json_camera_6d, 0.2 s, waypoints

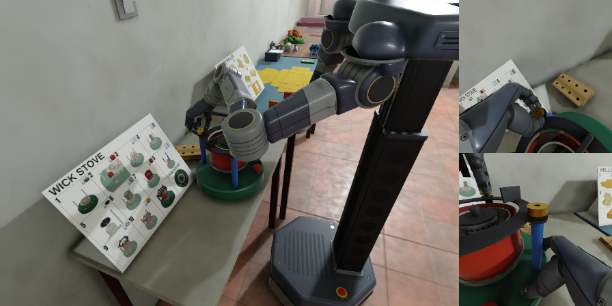R 79 3 1051, -48 85 23, -60 -50 62, 76, tips 16 1 125, 23 92 126, 6 92 125, -10 41 66, -21 39 59. L -106 -86 950, 5 80 59, 99 6 -15, 17, tips 17 -31 124, 23 -63 125, 5 -63 125, -10 -40 62, -21 -39 56. Base. Camera 700, -4 -80 -59
{"right": {"position": [0.079, 0.003, 1.051], "rotation": [-0.639, -0.159, -0.752, -0.603, -0.504, 0.619], "gripper": 0.076, "thumb": [0.016, 0.001, 0.125], "index": [0.023, 0.092, 0.126], "middle": [0.006, 0.092, 0.125], "ring": [-0.010, 0.041, 0.066], "little": [-0.021, 0.039, 0.059]}, "left": {"position": [-0.106, -0.086, 0.950], "rotation": [0.154, -0.591, 0.792, 0.987, 0.055, -0.151], "gripper": 0.017, "thumb": [0.017, -0.031, 0.124], "index": [0.023, -0.063, 0.125], "middle": [0.005, -0.063, 0.125], "ring": [-0.010, -0.040, 0.062], "little": [-0.021, -0.039, 0.056]}, "base": [0.000, 0.000, 0.000]}

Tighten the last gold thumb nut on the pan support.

{"right": {"position": [0.080, 0.010, 1.057], "rotation": [-0.641, -0.139, -0.755, -0.605, -0.514, 0.608], "gripper": 0.074, "thumb": [0.005, 0.002, 0.124], "index": [0.023, 0.092, 0.126], "middle": [0.004, 0.091, 0.125], "ring": [-0.010, 0.041, 0.065], "little": [-0.021, 0.039, 0.059]}, "left": {"position": [-0.107, -0.085, 0.950], "rotation": [0.405, -0.556, 0.726, 0.913, 0.206, -0.352], "gripper": 0.002, "thumb": [0.019, -0.065, 0.109], "index": [0.021, -0.045, 0.119], "middle": [0.005, -0.047, 0.118], "ring": [-0.010, -0.040, 0.060], "little": [-0.020, -0.039, 0.055]}, "base": [0.000, 0.000, 0.000]}
